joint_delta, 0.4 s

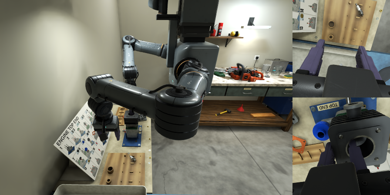R joints 104 10 -118 118 -61 1 14, 342 -32 205, -1 0 -100, 0 100 0, 29. L joints 108 73 -108 119 -76 15 47, 400 325 303, -1 -26 -97, -100 0 1, 62. Torso joints 722. Base. Camera 228 833 772, 1 -89 -46, -100 -2 0

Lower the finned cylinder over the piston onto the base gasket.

R476499486488514475487471 L499500500499501499499500 T501
